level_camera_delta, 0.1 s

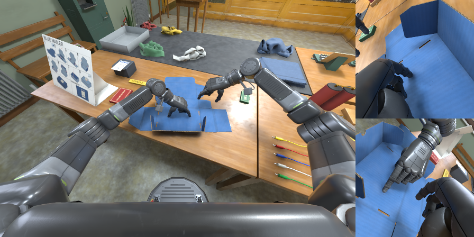R 158 450 438, -15 99 9, -99 -15 6, 55, tips 15 -1 124, 15 95 125, 6 44 74, -10 40 66, -21 39 60. L 11 537 394, 1 100 1, -100 1 -1, 73, tips 15 14 122, 15 -104 124, 6 -44 74, -10 -40 66, -21 -39 60. Base. Head 0 53. Camera 549, 0 82 57, 100 0 0

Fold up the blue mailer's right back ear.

R519507538506495508501t500500500i500500500m500500500r499500500l500500499 L497509499499500501485t499490503i501512503m500500500r500500500l500500500 B500500500 E501499
